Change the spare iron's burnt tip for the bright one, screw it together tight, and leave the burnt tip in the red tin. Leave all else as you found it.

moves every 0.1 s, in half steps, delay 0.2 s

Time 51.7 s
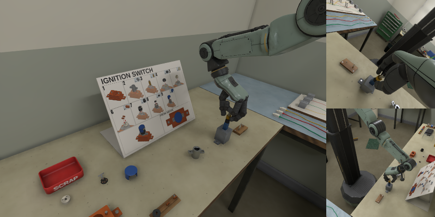C532 R574595400500600500574500433021t519536648i531576650m508577650r487549580e587500350

R499498498500498500500i500496500m500495500
R499500498500494500500t500503501i500496500m500495500
R499502498500490500500t500503500i500496500m500499499
R498500501500486500500t500504500m500501500
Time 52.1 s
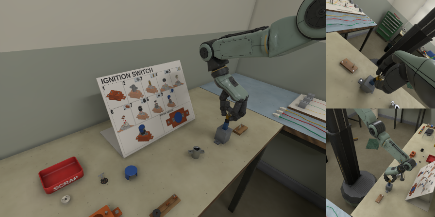C532 R574595400500600500575500434015t519539648i531573650m508573650r487549580e587502349

R500500500500476500500t500503499i500499499m500497499r500500499
R500500500500460500500t500506498i499497498m500495498r500500497
R499500498500450500500t500506498m500494498r500500496
R499500498502446499500t500507498i499496499r500500496
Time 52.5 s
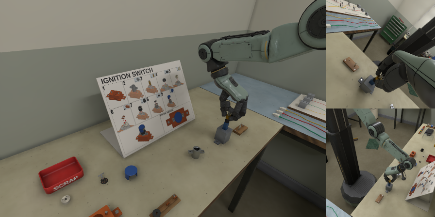C532 R574595399500600499582500443012t520541649i531571650m508572650r487549580e587506345

R499500498502440499500t500508497i499495499r500500497
R499500498502432499500t500510497m500495498r500500497
R499500498502426501500i499495498r500500497
R499500498502422501500r500501497
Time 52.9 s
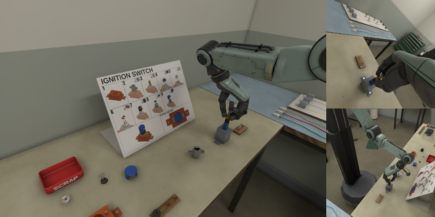C532 R574595399500600499598500482010t520541648i530571650m508570650r487549575e591519332

R499500498502418499500m499494498r500501497
R499500498502418499500t499510497r500501497
R499500498502420501500
R502502499502420501500m500495498r500501498
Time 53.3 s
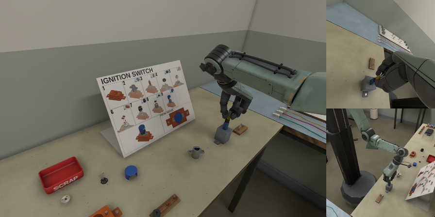C532 R574595399500600499592501540009t521541648i530571649m508570650r487550571e600532315

R502502499501424502500
R499500498501430502500
R500500500502434501500
R500500500503436503500
